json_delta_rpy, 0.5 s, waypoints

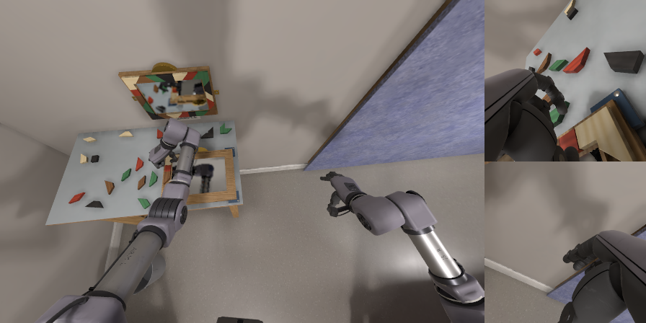R 396 -305 140, 0 0 -100, 100 0 0, 96, tips 15 -12 123, 26 105 124, 5 106 125, -16 106 122, -40 102 103. L 514 385 41, -24 -3 -97, 31 -95 -5, 26, tips 16 -18 109, 23 -74 110, 5 -44 74, -11 -40 66, -27 -38 59. Base. Head 4 65. Camera 220 4 759, 42 3 -91, 7 -100 0

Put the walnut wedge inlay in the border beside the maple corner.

{"right": {"position": {"x": -0.2, "y": 0.1, "z": -0.1}}, "left": {"position": {"x": -25.6, "y": 67.9, "z": 10.8}, "rotation": {"roll": 0.2, "pitch": -3.6, "yaw": -37.7}, "thumb": {"thumb_x": 0.1, "thumb_y": -0.1, "thumb_z": 0.0}, "index": {"index_x": 0.1, "index_y": 0.1, "index_z": 0.1}, "middle": {"middle_x": 0.0, "middle_y": 0.0, "middle_z": 0.1}, "ring": {"ring_x": -0.1, "ring_y": 0.0, "ring_z": 0.1}, "little": {"little_x": -0.3, "little_y": -0.1, "little_z": -0.2}}}
